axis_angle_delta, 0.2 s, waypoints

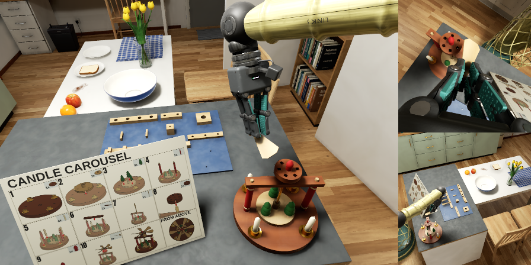R 585 -370 297, -46 -14 -88, -30 96 0, 11. Base. Camera 158 -214 698, 73 -3 -69, -8 -100 -4

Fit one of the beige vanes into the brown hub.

position: -3.8 -3.4 1.0; rotation: -0.13 0.30 0.95 3.2; gripper: 0.9
base: 0.0 0.0 0.0
